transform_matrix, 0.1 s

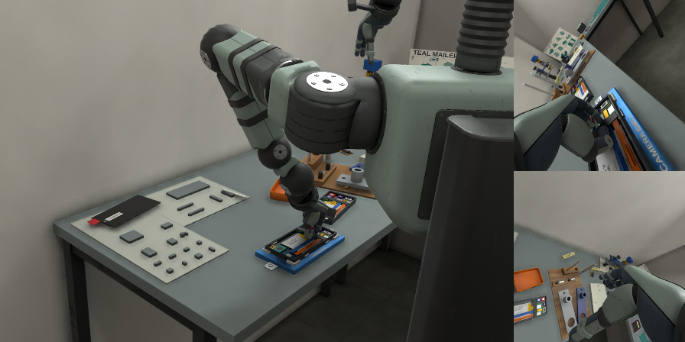R 562 12 402, 0 0 -100, 100 0 0, 81, tips 13 -10 103, 18 89 104, 3 90 105, -11 90 102. L 384 134 21, 4 2 -100, -81 59 -2, 2, tips 15 -29 91, 15 -49 92, 5 -37 60, -8 -34 54. Base. Camera -673 388 618, 92 -10 -38, -9 -99 5
right matrix: 0.000 1.000 -0.002 0.562 1.000 0.000 -0.002 0.012 -0.002 -0.002 -1.000 0.402; gripper: 0.081; thumb: 0.013 -0.010 0.103; index: 0.018 0.089 0.104; middle: 0.003 0.090 0.105; ring: -0.011 0.090 0.102
left matrix: -0.586 -0.810 0.035 0.384 -0.810 0.587 0.016 0.134 -0.034 -0.019 -0.999 0.021; gripper: 0.002; thumb: 0.015 -0.029 0.091; index: 0.015 -0.049 0.092; middle: 0.005 -0.037 0.060; ring: -0.008 -0.034 0.054
base: 0.000 0.000 0.000

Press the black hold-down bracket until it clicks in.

left matrix: -0.586 -0.810 0.036 0.384 -0.810 0.587 0.016 0.134 -0.034 -0.020 -0.999 0.021; gripper: 0.000; thumb: 0.015 -0.033 0.088; index: 0.016 -0.044 0.089; middle: 0.005 -0.037 0.058; ring: -0.008 -0.034 0.052
